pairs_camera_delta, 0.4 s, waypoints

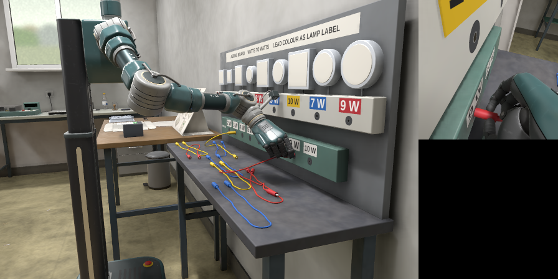R 242 56 936, 50 82 26, 24 16 -96, 2, tips 13 35 106, 18 59 109, 6 45 63, -10 43 55, -22 42 51. Base. Camera 1085, -3 -98 -18

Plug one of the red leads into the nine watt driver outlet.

position x=+1 y=+0 z=+1 rotation rx=+0.1 ry=-0.1 rz=+0.0 grip=+9 thumb thumb_x=+2 thumb_y=-6 thumb_z=+0 index index_x=-1 index_y=+7 index_z=-2 middle middle_x=+0 middle_y=-1 middle_z=+5 ring ring_x=+0 ring_y=-3 ring_z=+3 little little_x=+1 little_y=-2 little_z=+4 | base forward=+0 left=+0 turn_left=+0.0
